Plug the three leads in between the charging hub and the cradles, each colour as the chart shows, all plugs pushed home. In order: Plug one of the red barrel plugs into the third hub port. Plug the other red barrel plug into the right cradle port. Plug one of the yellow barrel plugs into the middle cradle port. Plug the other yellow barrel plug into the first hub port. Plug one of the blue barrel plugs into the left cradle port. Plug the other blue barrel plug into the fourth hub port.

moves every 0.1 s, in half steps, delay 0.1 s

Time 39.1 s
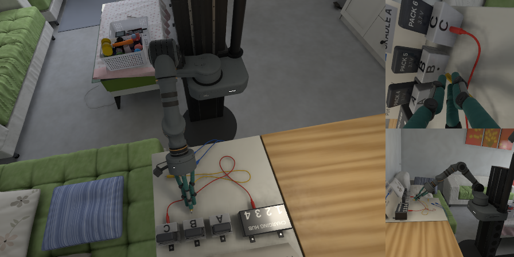C559 R480692285514569429408536517014e465608386

hold
R498500500500500500500
R498500498500498500500
R499500492500496500500
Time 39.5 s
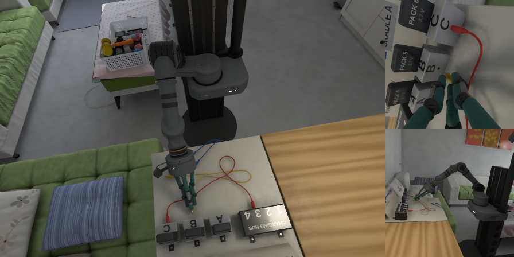C559 R480692285515569429408536516014e465609386

R502498486500492500500
R503498484
R500500486
R500500488
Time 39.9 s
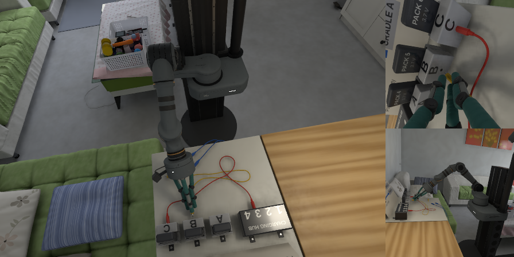C559 R480692282518569430408536512014e463609383

R502498490
R502500490
R502500488
R502500486
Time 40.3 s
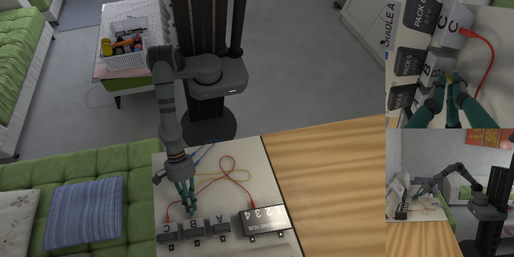C559 R481692280518569430408536512014e464609381

R502498486
R503498484
R503498480
R504498478
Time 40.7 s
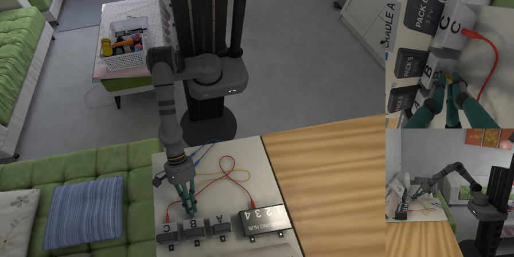C559 R481692278518569430408536512014e464608378

R506498477
R505498483
hold
hold
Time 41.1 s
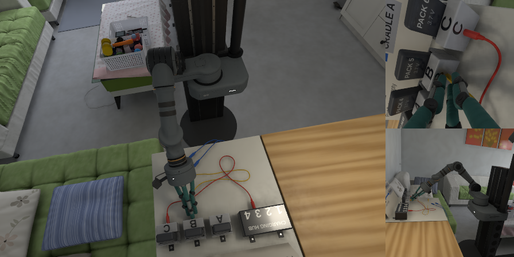C559 R481692277518570431408536513014e464608376

R502498488
R501500496
R500500500
R499500504
hold
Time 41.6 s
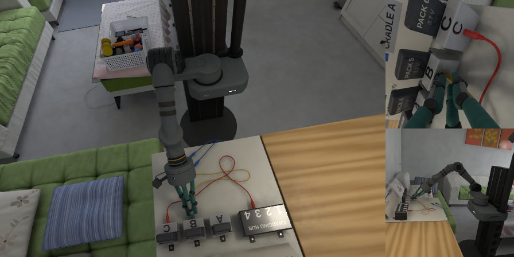C559 R481692277518569430408536512013e464609378

hold
hold
R499498504500500500511
hold
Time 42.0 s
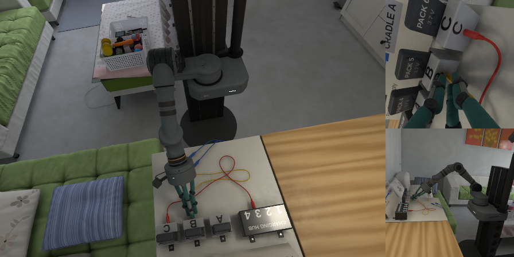C559 R481692277518569429408536512013e464609378

hold
hold
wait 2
R500498500
R499492504500502500500
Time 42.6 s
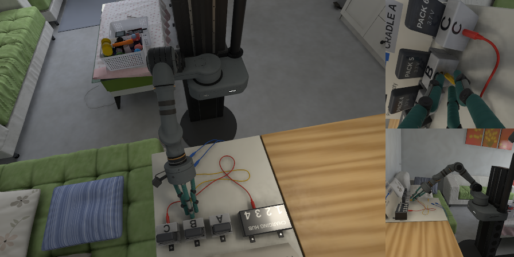C559 R481692278518569429408536512024e464609379

R498482512500506500500
R495472519500512500500
R494470523500518500500
R494474525500526500500
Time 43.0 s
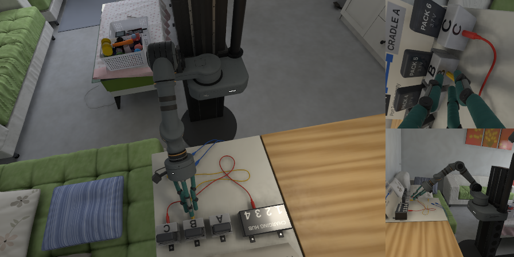C559 R480688280515568429408537516025e465605382

R496480526500536500500
R495490528500544500500
R493496529502550500500
R493498529502552500500
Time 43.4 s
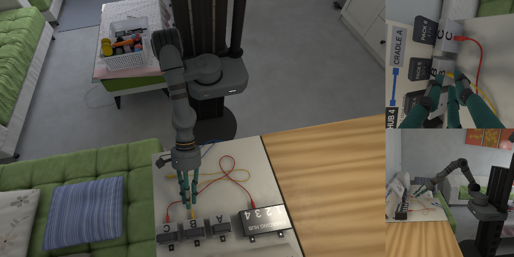C559 R479683286497568427415537538025e470598386

R493500531502554500500
R493500531502554500500
R493500531502554500500
R493500531500554500500
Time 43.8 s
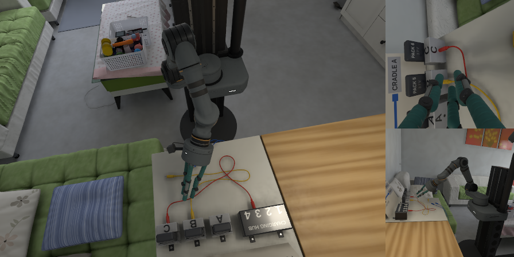C559 R477683293470569434436537568025e480596383

R493498531500554500500
R493498531502552500500
R493500531502552502500
R490502535500554502500
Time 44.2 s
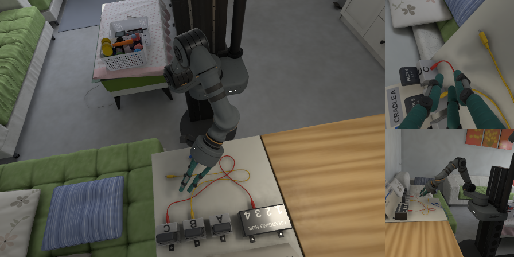C559 R475682299448569450467537587025e489597377

R491506543500552500500
R490510549500548500500
R490512545500540500500
R492510533502528500500
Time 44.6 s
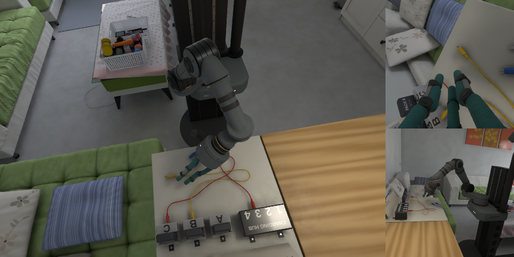C559 R473683308433569474501537593025e496601370

R495506519502516502500
hold
R500500502500502500500
hold
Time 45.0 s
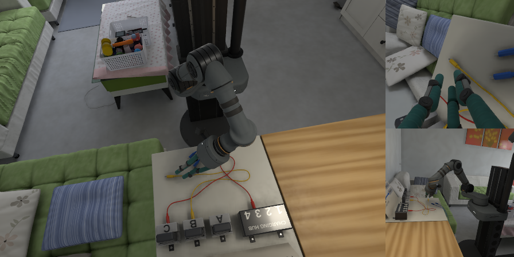C559 R472684313429569484514536592025e498602367

hold
R492506499
R482512499500502500500
R465520502500506500500
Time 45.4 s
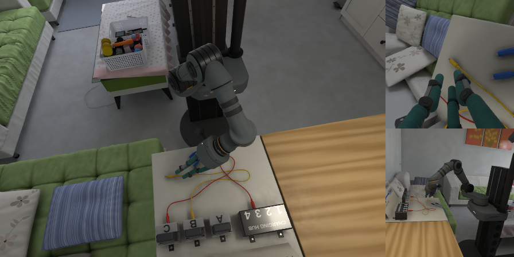C559 R472685313430569484515536592025e498602367

R455526502500506500500
R455528502500506500500
R461528501500506500500
R475528502
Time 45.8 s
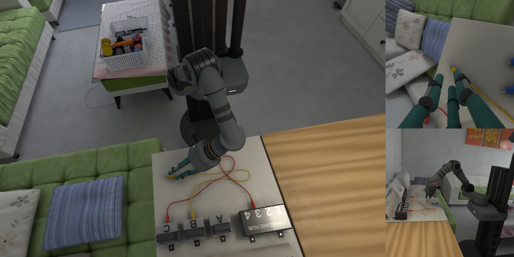C559 R463690314429569487519536591025e494604365

R486528502500502500500
R496520499
R500514500
R500510500
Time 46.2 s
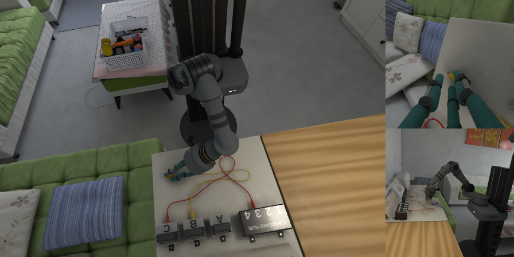C559 R460695314428569489520536591025e493607362

R500510500
hold
R500506498500500498500
hold
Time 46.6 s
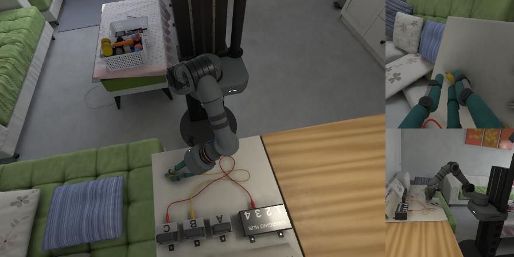C559 R460696314428569489520536591024e493608362

hold
R500508498500500500490
R500510498500500500490
R500508498500500498477
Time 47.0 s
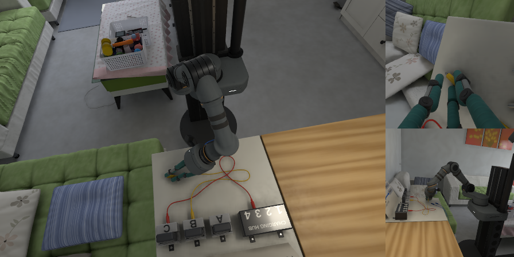C559 R460696314428569489521536591023e493608362

R499506494
hold
hold
hold
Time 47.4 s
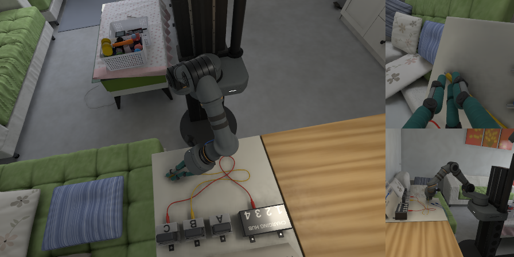C559 R460697314429569489521536591015e493608362

R499496496498496500500
R501486496498492500500
R504468501500486500500e488482532
R512456500500480500500
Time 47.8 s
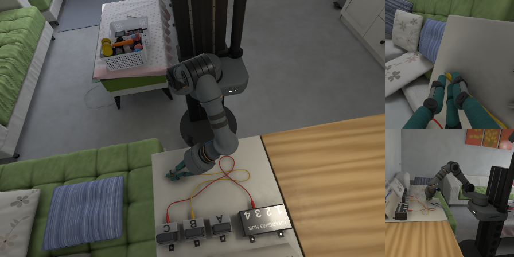C559 R460696314429569487519536591014e492607363

R529460495500474500500
R553472489500470502500
R575484487502466502500
R592492485502464500500
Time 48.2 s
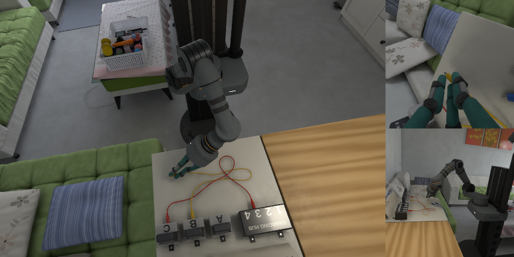C559 R466688313433569473501537593014e492601372

R596496484500462500500
R598496484500462500500
R598496484500462498500
R598496484500462498500
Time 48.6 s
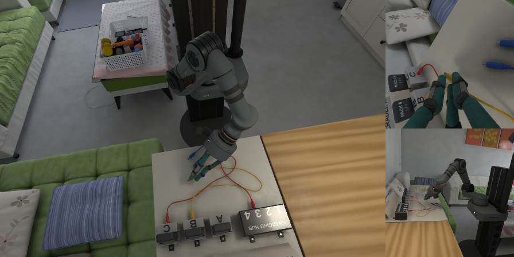C559 R486686309442569456475536590014e499599376

R596496484500462500500
R598496484500460500500
R598496484500460500500
R596496486500460500500
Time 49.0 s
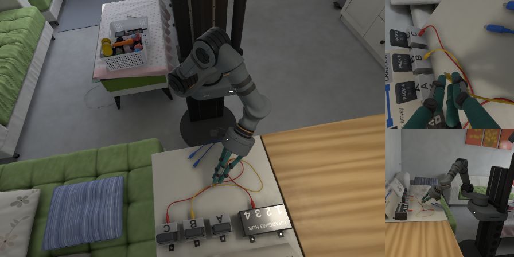C559 R507686306457569442450536579014e504598379

R596496484500462498500e513504508
R598496484500462498500e513508506
R596496484500462500500
R594498486500460500500
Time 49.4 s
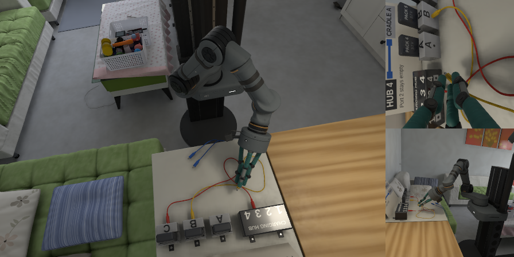C559 R528685302476569432430536562014e508599381

R584506484500458498500
R570512482498458498500
R552522483498458498500
R537530484500460498500
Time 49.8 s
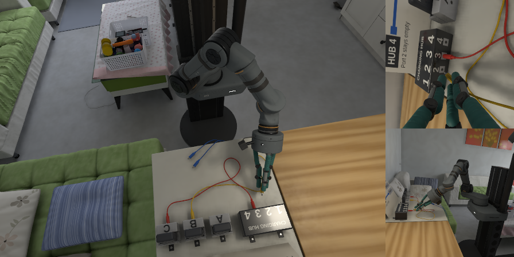C559 R547686299497569428415536538014e510600380

R520528489500468500500
R509518493500478500500
R505508497
hold
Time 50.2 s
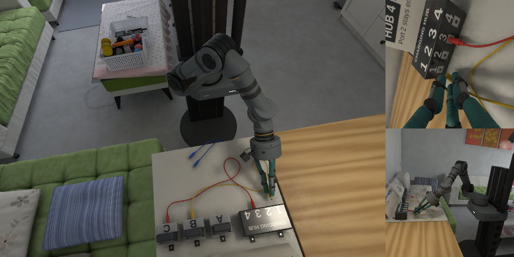C559 R552691296514569429408536516014e507603378

hold
R498500500500500500500
hold
R498502500
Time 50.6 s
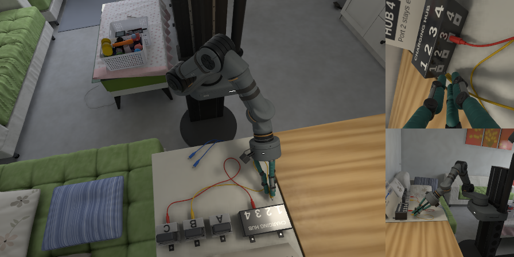C559 R553691296515569429408536515014e507603378

R499504494500496500500
R500504488500492500500
R500502486
R502500486
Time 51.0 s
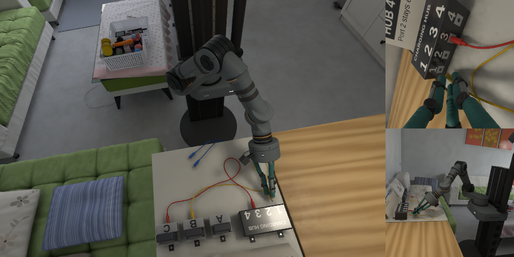C559 R553692295517569430408536513014e506604377

R502500488500498500500
R502500490
R500498490
R502500488
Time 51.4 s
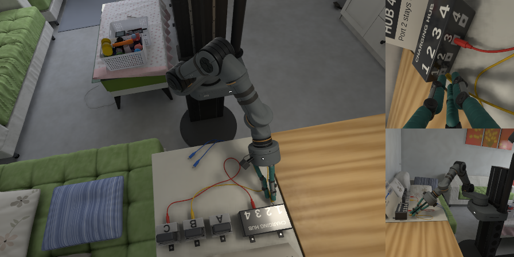C559 R553692292518569430407536511014e506604375

R502500488
R502498488
R503498484
R501500480
